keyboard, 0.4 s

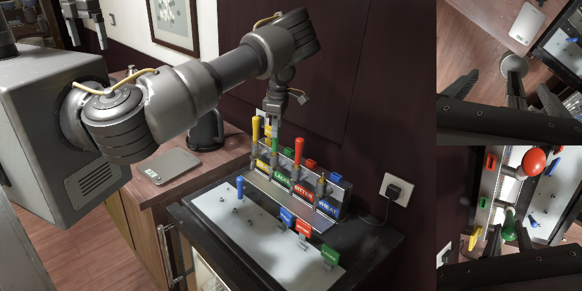R 169 505 888, 1 100 1, -39 1 -92, 25. L -387 207 930, 0 100 0, 87 0 -50, 110. Base. Camera 766, -2 53 85, 100 4 0

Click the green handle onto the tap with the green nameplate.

R> r9 x9
